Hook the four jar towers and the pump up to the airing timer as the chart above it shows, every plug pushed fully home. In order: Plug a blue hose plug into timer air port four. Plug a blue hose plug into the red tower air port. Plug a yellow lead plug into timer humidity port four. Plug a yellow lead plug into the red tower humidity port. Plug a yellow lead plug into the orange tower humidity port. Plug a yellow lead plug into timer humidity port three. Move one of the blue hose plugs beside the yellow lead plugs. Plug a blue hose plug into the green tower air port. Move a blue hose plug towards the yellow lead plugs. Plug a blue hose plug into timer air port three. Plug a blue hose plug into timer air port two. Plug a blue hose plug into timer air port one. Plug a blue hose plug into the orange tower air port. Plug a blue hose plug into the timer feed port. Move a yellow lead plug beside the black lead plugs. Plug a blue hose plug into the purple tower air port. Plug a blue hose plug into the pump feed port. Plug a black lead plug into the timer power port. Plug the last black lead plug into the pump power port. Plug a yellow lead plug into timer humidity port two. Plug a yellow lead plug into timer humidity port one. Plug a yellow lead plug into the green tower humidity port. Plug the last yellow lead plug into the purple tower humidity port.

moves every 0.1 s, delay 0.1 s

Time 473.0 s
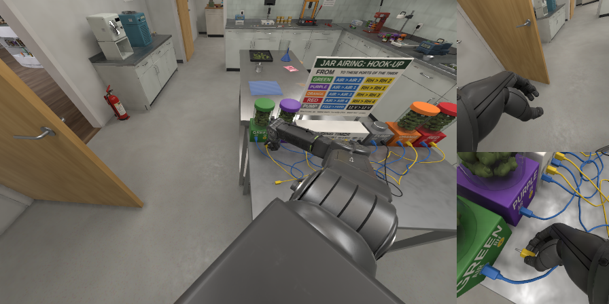C549 R558654406455580539586550497008t512529604i520549605m504550605r492536547l482535542e587584324 L380630221526593527573500431021t512478605i520444606m505444605r492466556l482467550e409536147 E458548

R500499500
Ri499490496
hold
hold
R501499505
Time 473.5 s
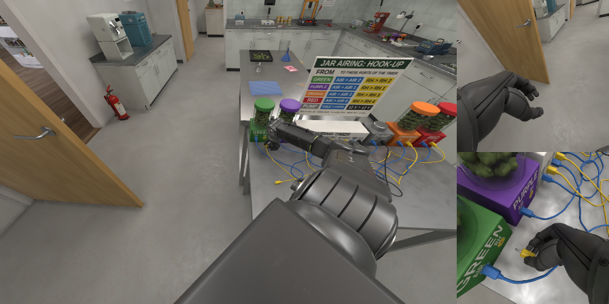C549 R558654406455580539586550497009t512528604i519549605m505550605r492536547l482535542e586585324 L380630221526593527573500431021t512478605i520444606m505444605r492466556l482467550e409536147 E458548

R501499510499500500500
R501499515
R500499517
R500499513
hold
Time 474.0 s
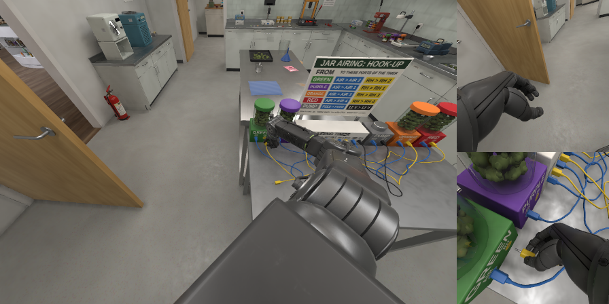C549 R558654411455580538586550496009t512528604i519549605m505550605r492536547l482535542e583587326 L380630221526593527573500431021t512478605i520444606m505444605r492466556l482467550e409536147 E458548

R501499503
R501499500
hold
hold
R500499502
R500499505500501500500
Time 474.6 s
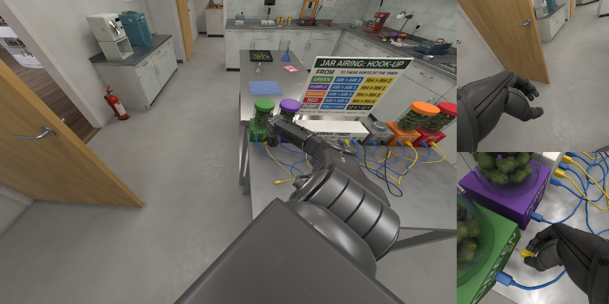C549 R558654412455581538586550496009t512528604i519549605m505550605r492536547l482535542e581587327 L380630221526593527573500431021t512478605i520444606m505444605r492466556l482467550e409536147 E458548

R501499508
R501499510
hold
hold
Rt504522491i498489496m500490495
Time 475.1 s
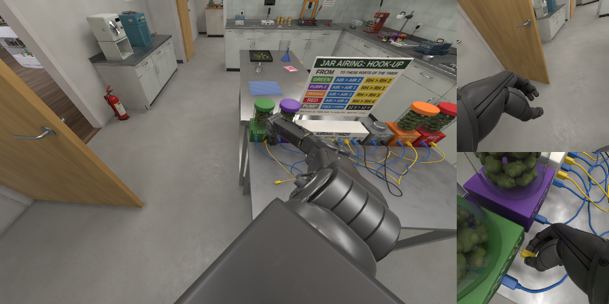C549 R558653415455581539586550495009t511528604i519549605m505550605r492536547l482535542e577588329 L380630221526593527573500431021t512478605i520444606m505444605r492466556l482467550e409536147 E458548

R500500502t505525489i498488495m500489494
Rt505528487i498487494m500487493
hold
R500500502500501500500t506532483i498484493m499485492
R498499503499504500500t508541472i497478489m498480487
R497498505499507500500t509542471m498479487
